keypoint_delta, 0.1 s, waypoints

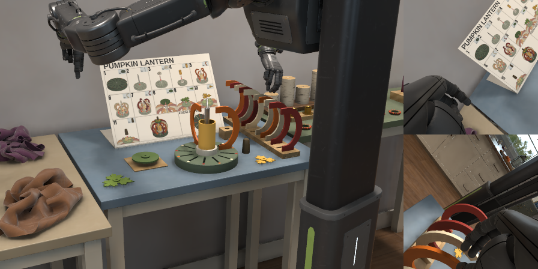R 241 480 1751, -19 98 -10, 43 -1 -90, 13, tips 13 27 104, 20 52 105, 6 52 105, -8 34 56, -18 33 50. L -344 361 1477, 0 100 0, 10 0 -100, 45, tips 13 0 104, 13 -79 105, 6 -37 62, -8 -34 55, -18 -32 50. Base. Camera 1472, 0 35 94, 100 -1 0

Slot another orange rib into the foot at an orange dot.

R500502500499500505503500497t500500500i500500500m500500500r500500500l500500500 L500500500499500504500500495t500500500i500500500m500500500r500499499l500500499 B500500500
